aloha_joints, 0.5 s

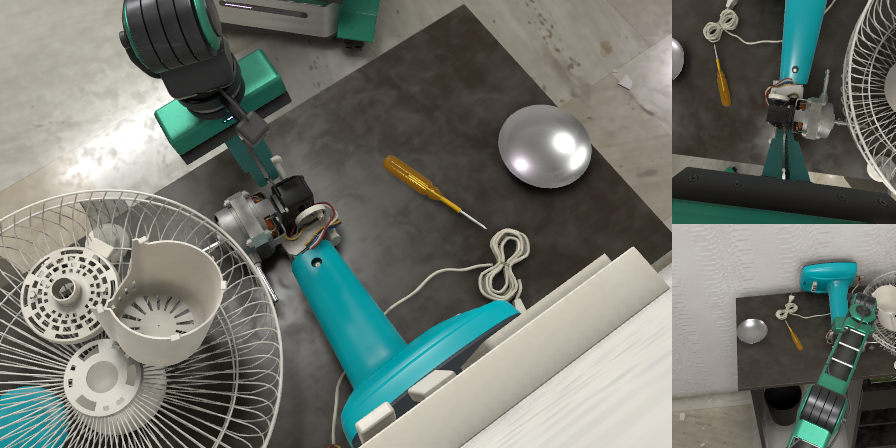R joints -11 58 11 45 -4 71 -20, 1051 217 72, 4 21 -98, 65 -75 -14, 5. Camera 1404 372 901, -34 -6 -94, -17 98 0
[-0.196, 1.014, 0.191, 0.789, -0.078, 1.236, -0.340, 0.04]

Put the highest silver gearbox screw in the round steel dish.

[-0.196, 1.013, 0.192, 0.770, -0.077, 1.258, -0.339, 0.00]
